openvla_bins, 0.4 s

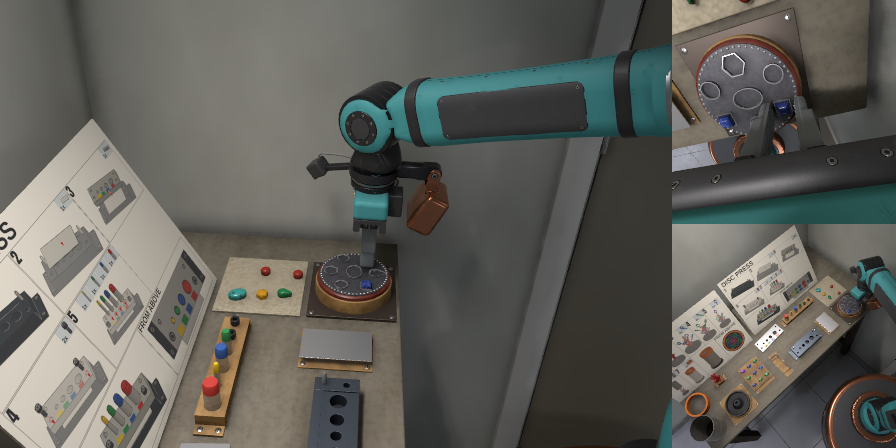R 49 44 984, -3 84 54, 9 -53 84, 23. Camera 619, 3 -84 -54

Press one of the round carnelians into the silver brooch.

112 116 120 128 127 127 54
